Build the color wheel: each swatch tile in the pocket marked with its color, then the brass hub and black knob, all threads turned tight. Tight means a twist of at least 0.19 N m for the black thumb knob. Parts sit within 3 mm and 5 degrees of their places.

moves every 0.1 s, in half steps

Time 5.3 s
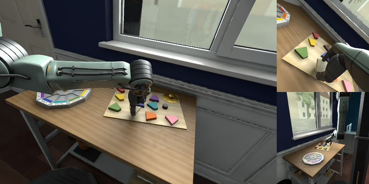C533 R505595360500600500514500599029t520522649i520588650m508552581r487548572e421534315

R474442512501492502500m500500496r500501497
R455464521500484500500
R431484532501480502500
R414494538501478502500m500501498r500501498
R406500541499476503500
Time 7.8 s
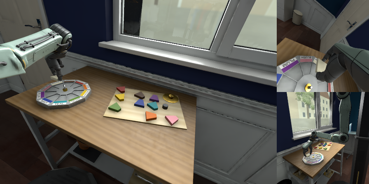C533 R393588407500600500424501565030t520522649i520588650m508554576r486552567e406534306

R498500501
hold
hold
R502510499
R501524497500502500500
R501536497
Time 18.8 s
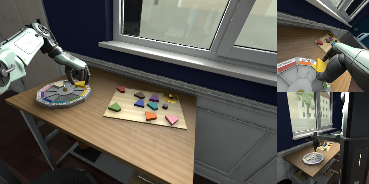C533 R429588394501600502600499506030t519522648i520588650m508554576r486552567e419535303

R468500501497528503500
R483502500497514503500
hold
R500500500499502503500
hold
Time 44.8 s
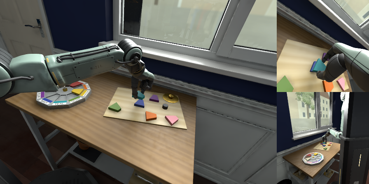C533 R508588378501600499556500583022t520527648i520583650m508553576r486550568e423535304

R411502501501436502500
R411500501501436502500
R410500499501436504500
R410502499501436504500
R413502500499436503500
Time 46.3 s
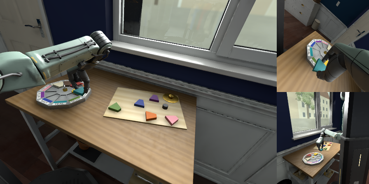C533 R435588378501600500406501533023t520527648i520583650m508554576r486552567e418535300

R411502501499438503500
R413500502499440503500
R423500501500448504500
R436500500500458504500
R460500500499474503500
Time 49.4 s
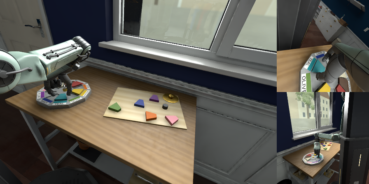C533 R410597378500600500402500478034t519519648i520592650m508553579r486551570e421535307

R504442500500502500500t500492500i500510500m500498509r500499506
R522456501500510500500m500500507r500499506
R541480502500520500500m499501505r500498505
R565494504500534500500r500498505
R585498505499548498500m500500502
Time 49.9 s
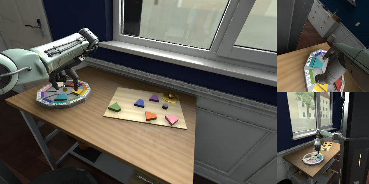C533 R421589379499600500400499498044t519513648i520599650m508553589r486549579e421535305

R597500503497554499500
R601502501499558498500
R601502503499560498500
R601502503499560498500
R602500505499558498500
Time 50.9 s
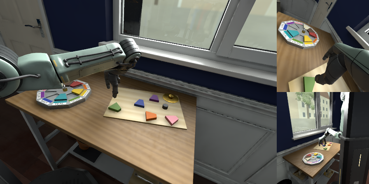C533 R477589381498600500455499589044t519513648i520599650m508552590r486548580e426534306

R602500505499560496500
R602502505499560496500
R602508505501558497500
R600516506501556497500
R587530504499550496500
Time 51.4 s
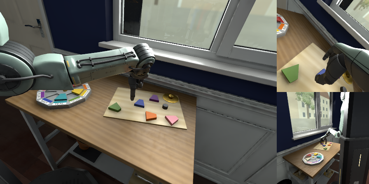C533 R502591382498600500503500600044t519513648i520599650m508552590r486548580e433534309

R572540503499540496500
R546534502499524498500
R524520502501512497500
R507510502
R500504500
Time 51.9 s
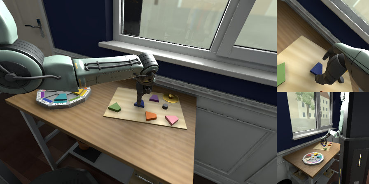C533 R513598383499600500523500597044t519513648i520599650m508552590r486548580e436533311

R498500501499500498500
R500500500
R500502500t500503500i500498500
R500514500t500506500i500495500
R500526500
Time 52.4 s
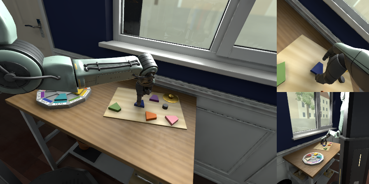C533 R513600383500600500523500597039t520516648i520596650m508552590r486548580e436533311

R500526500t500505500i500495500
R500522500t500504500i500495500
R500512500t500504500i500495500
R500504500t500503500i500495500
Rt500503500i500495500
Rt500502500i500497500
Rt501507499i501493499m500500497r500500497
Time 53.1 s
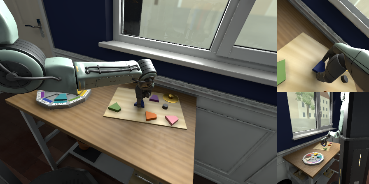C533 R513604383500600500523500597031t519521649i520589650m508552590r486548580e437533311

Rt501512498i501489498m500499496r500500496
hold
Rt501513498i501487498m500500496r500500496
R500498500m500500496
R500488500m500500496r500500497
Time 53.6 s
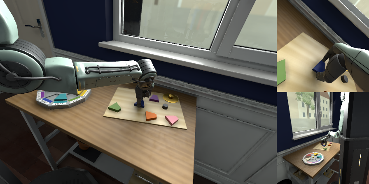C533 R513604383500600500523500597029t520522648i519588650m508552583r486548574e437533311

R498474501m500500496r500501497
R498450501
R494432502498502501500m500500496r500501497
R478440504496502500500
R457464505496502500500m500501497r500501497
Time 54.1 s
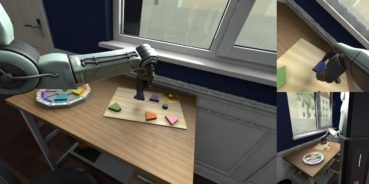C533 R511590383500600499524501597029t520522648i519588650m508552578r486550570e434533310

R434484507496502501500
R417496507494504502500
R411500507494504500500t500513498m500501499r500501499
R407500509496504500500
R407500509496504501500
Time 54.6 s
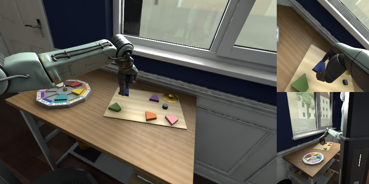C533 R489588385501600494528506596030t519522648i519588650m508554576r486551567e420535302

R405500509494502502500
R405500509494502502500
R404502510496504501500
R401502509496504501500
R400500505
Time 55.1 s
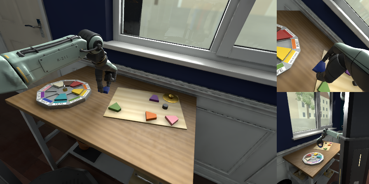C533 R462588387500599489531511594030t519522648i519588650m508554576r486551567e413534290

R402500500501502502500
R403500497503504501500
R407500496503504501500
R412500492503504501500
R416500491503502503500
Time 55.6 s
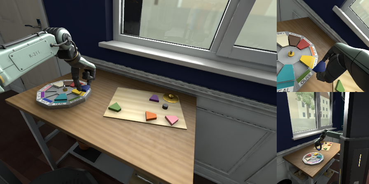C533 R436588386500599490534509593030t519522648i519588650m508554576r486551567e415532277

R420500491505502502500
R424500490504502500500
R424500490505502502500
R423500488505504502500
R425500487
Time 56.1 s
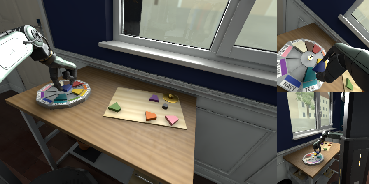C533 R414588383500600495537505593030t519522648i519588650m508554576r486551567e426530272

R429500488503502501500
R434500488505502502500
R455500487507502502500
R478500487
R493502492503500501500
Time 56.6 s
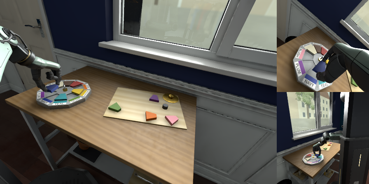C533 R400588380500600499539500592030t519522648i519588650m508554576r486551567e434530275

R499500498
hold
hold
R500512500
R499524498
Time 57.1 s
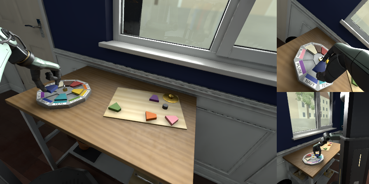C533 R400589380500600500538500592030t519522648i519588650m508554576r486551567e435530275

R500534500
R500540500
R500536500
R500528500
R500518500
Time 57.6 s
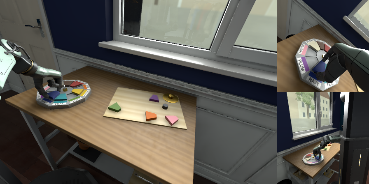C533 R400599380500600500538500592030t519522648i519588650m508554576r486551567e434530275

R500510500
hold
R500502500
hold
hold
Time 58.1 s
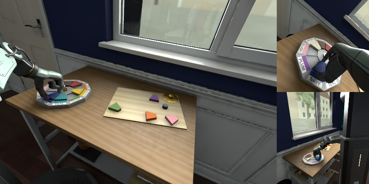C533 R400600380500600500538500592030t519522648i519588650m508554576r486551567e434530275

Rt501510499i502490499
R500500500500498500500t500503500i500497500
Rt500499500i500501500
hold
R500498500t500499500i500501500
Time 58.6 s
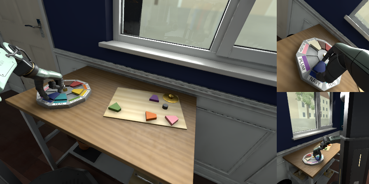C533 R400600380500600500538500593033t519520649i519590650m508554576r486551567e434530275

R500494500
R500486500t500497500i500503500
R500478500500502500500t500494500i500507500m500499504r500499503
R499458503t500492500i500509500m500499507r500497507
R500444504497500499500m500500507r500498509
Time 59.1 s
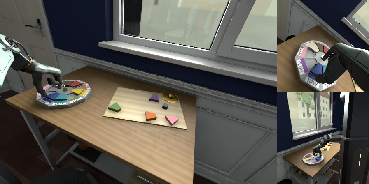C533 R400593380500600500538500592042t519514649i519598650m508553581r486549572e434530275

R507458506496500500500m500500507r500498507
R518482508496500500500t501499500m500500507r500500505
R541494513496498500500r500500503
R566498516m500500503r500500502
R576500516497498499500
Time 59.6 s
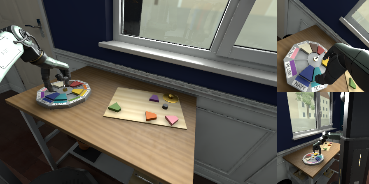C533 R411589383500600496537504593045t520512649i519600650m508553589r486548579e429530273

R578500516497496497500m500500501
R576500516
R578500516499498498500
R580500515497498497500
R582500514497498497500
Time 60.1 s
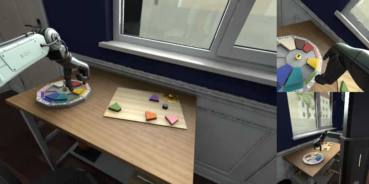C533 R433589387501600493535506594045t520512649i519600650m508553589r486548579e418531275

R587500515499498498500
R592500513499496498500
R596500511
R597500509499498498500
R599500508502496499500
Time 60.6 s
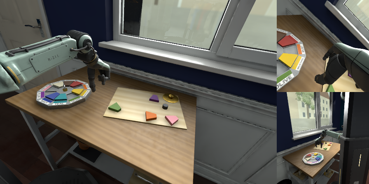C533 R456589390501600493532506594045t520512649i519600650m508553589r486548579e412533287

R603500507
R603500507502496499500
R603500507504496499500
R603500507504498499500
R602498505502498499500
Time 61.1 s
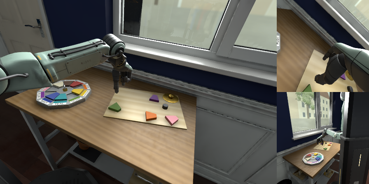C533 R487589393501600496528503596045t520512649i519600650m508553589r486548579e420535303

R601498507502496499500
R601500507502496499500
R601500507502496499500
R602500509502496499500
R602504509502498499500
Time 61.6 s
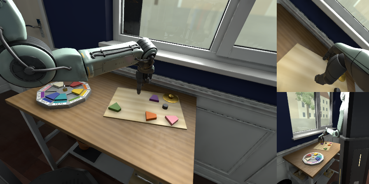C533 R515589395500600498524502597045t520512649i519600650m508553589r486548579e440532316

R600514510502498499500
R586528509502496499500
R573538507
R546534504502500499500
R523520504
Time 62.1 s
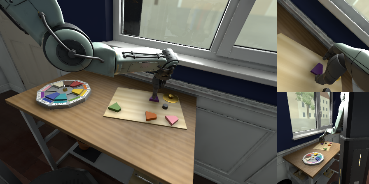C533 R535597397499600500522501598045t520512649i519600650m508553589r486548579e460524325

R507510502501500497500
hold
hold
hold
R500514500t500502500i501499500
